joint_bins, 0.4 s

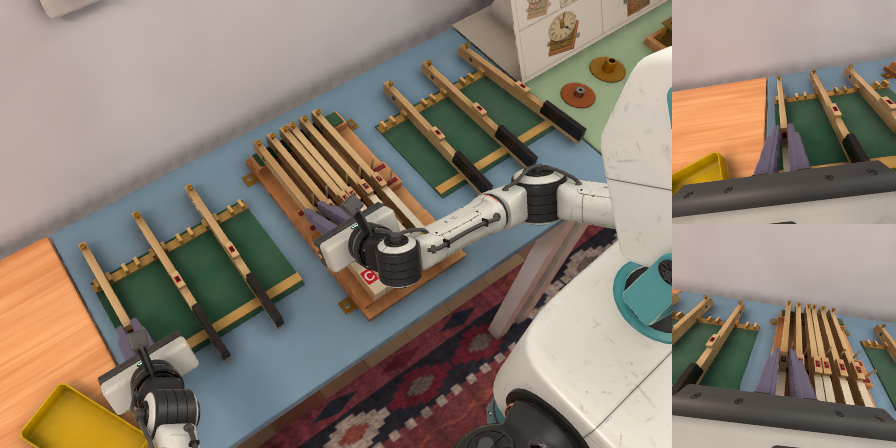R joints 58 -8 -76 88 -1 -99 -102, 556 95 941, 83 -6 -56, -7 -100 0, 17. L joints 51 84 -70 102 50 -22 -142, 582 463 913, 82 -6 -57, -7 -100 0, 13. Torso joints 353. Base. Camera 72 448 1870, 41 -33 -85, -63 -78 0

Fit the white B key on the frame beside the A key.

133 127 132 132 132 122 124 33 135 132 132 133 145 119 115 0 128 128 128 128
